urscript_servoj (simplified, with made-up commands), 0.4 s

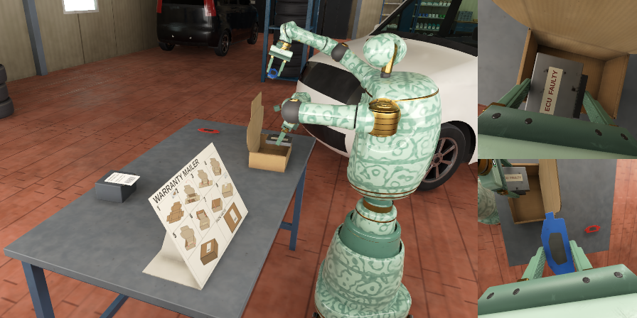R joints 127 43 -98 73 143 -110 -34, 591 -284 1196, 25 17 -95, 95 17 28, 47. L joints 95 0 -97 91 97 -105 131, 482 -67 931, 37 4 -93, 8 -100 -1, 97. Torso joints 305. Base. Camera 159 1520 1571, 28 -86 -43, -94 -33 4
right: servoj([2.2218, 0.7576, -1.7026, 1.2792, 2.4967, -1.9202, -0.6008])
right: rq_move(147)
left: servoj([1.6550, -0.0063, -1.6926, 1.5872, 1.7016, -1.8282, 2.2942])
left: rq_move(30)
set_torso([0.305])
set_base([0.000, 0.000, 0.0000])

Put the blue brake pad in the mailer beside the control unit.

right: servoj([2.2220, 0.7564, -1.7022, 1.2766, 2.4975, -1.9209, -0.6015])
right: rq_move(171)
left: servoj([1.6115, -0.0110, -1.6879, 1.5006, 1.6439, -1.7860, 2.2039])
left: rq_move(53)
set_base([0.000, 0.000, -0.0002])
